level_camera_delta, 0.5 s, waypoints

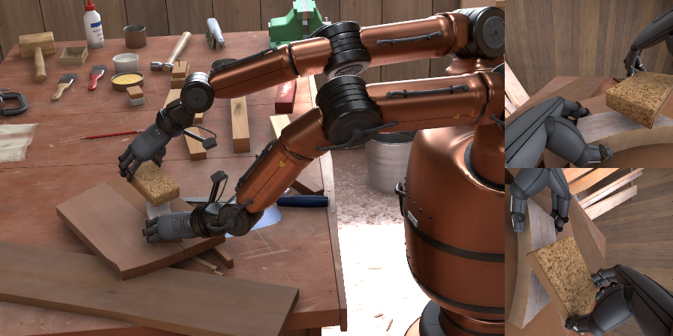R -280 841 1553, -30 87 40, -78 2 -63, 56, tips 12 7 105, 18 75 106, 3 76 105, -11 67 102. L -234 915 1446, -35 59 73, 93 11 35, 44, tips 13 -9 105, 17 -66 105, 3 -65 105, -11 -64 102. Camera 985, -3 48 88, 100 6 0

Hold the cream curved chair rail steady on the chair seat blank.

R504538492476497495486t502537491i499479499m500485498r500500500 L500502499500500499485t503462489i499522495m500513497r500505499
